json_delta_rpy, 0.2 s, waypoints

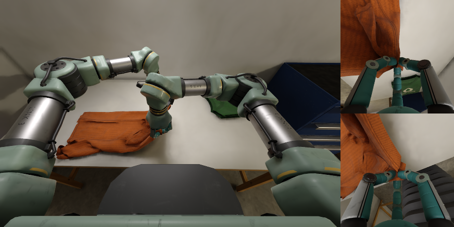R 385 48 955, 6 5 -100, -86 -50 -8, 5, tips 0 -12 145, 8 3 142, -10 5 143. L 611 50 953, 16 -17 -97, 87 49 5, 2, tips 0 10 144, 8 -4 143, -7 -4 143. Base. Head 0 48. Camera 106 1 1387, 67 0 -75, 0 -100 0

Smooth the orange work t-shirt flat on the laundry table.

{"right": {"position": {"x": 0.2, "y": -21.8, "z": -24.3}, "rotation": {"roll": -0.3, "pitch": 1.0, "yaw": 0.0}, "grip": 0.05, "thumb": {"thumb_x": 0.0, "thumb_y": 18.4, "thumb_z": -11.0}, "index": {"index_x": -19.9, "index_y": -9.9, "index_z": -14.5}, "middle": {"middle_x": 22.3, "middle_y": -11.9, "middle_z": -15.8}}, "left": {"position": {"x": 0.3, "y": -22.3, "z": -23.4}, "rotation": {"roll": 0.6, "pitch": 0.6, "yaw": 0.3}, "grip": 0.07, "thumb": {"thumb_x": 0.0, "thumb_y": -16.8, "thumb_z": -10.3}, "index": {"index_x": -22.0, "index_y": 11.9, "index_z": -16.2}, "middle": {"middle_x": 21.8, "middle_y": 11.9, "middle_z": -16.3}}, "base": {"forward": 0.0, "left": -0.1, "turn_left": 0.0}, "head": {"pan": -0.1, "tilt": 0.0}}
